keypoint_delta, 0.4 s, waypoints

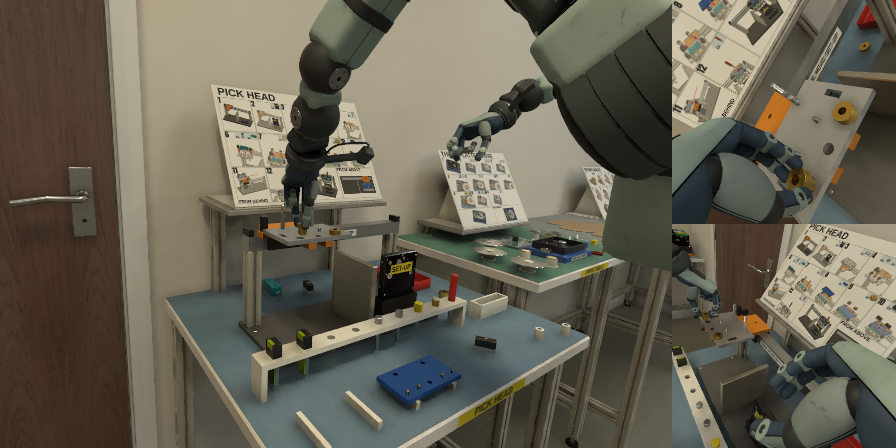R 282 10 831, -24 82 -52, -91 0 41, 29, tips 12 18 105, 20 60 105, 5 61 105, -8 34 55. L -51 140 664, 0 100 -1, 32 -1 -95, 14, tips 12 -26 104, 20 -52 106, 5 -52 105, -9 -36 47. Base. Camera 401, 1 21 98, 100 -5 0

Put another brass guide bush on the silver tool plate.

R500500499505499499497499503t500500499m500500500r500500500 L497501503494501513501500487t501487496i498508497m500506498r500500500 B500500500
